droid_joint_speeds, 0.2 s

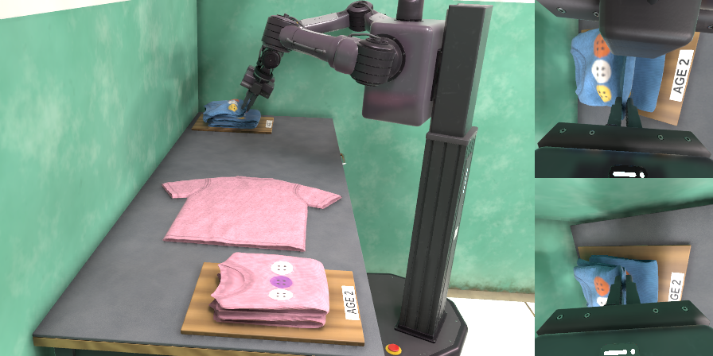R joints 107 31 -119 76 -50 11 22, 676 -162 865, 37 20 -91, -80 -42 -42, 7. L joints 99 -6 -104 60 -74 -10 93, 624 -64 866, 44 6 -89, -80 -43 -42, 7. Torso joints 619. Base. Camera -350 1508 1317, 45 -81 -37, -87 -50 3

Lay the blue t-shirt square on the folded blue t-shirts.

[-0.02, -0.02, -0.07, 0.04, -0.17, 0.06, 0.00, 0.96, -0.13, 0.05, 0.08, 0.07, 0.01, 0.08, 0.05, 0.96, 0.000, 0.000, 0.000, 0.00]
